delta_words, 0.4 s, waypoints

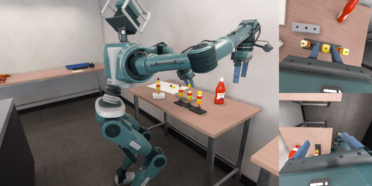R 445 212 723, 0 100 0, -69 0 -72, 110. L 326 346 1069, 43 87 26, 52 0 -85, 36. Base. Camera 518, -2 34 94, 100 6 0

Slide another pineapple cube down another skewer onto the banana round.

R up 1 ccw 1 L up 1 tipaway 0 B500500500
